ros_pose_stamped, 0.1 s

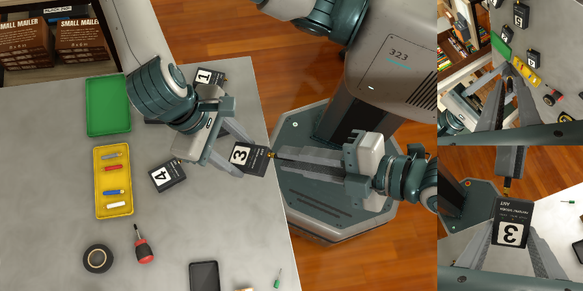R 428 -258 1020, -14 50 -85, 99 7 -12, 54. L 414 -176 1068, 0 -86 -51, 36 48 -80, 18. Camera 705 -176 1750, -35 -17 -92, -42 91 0
right_pose: {position: {x: 0.4278, y: -0.2579, z: 1.0204}, orientation: {x: -0.667, y: -0.694, z: -0.135, w: 0.234}}
right_gripper: {position: 0.0541}
left_pose: {position: {x: 0.4137, y: -0.1763, z: 1.0676}, orientation: {x: 0.158, y: 0.854, z: -0.487, w: 0.093}}
left_gripper: {position: 0.0182}

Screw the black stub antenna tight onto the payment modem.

right_pose: {position: {x: 0.4278, y: -0.2582, z: 1.0206}, orientation: {x: -0.667, y: -0.694, z: -0.135, w: 0.235}}
right_gripper: {position: 0.0442}
left_pose: {position: {x: 0.4128, y: -0.1757, z: 1.0673}, orientation: {x: -0.127, y: 0.857, z: -0.494, w: -0.073}}
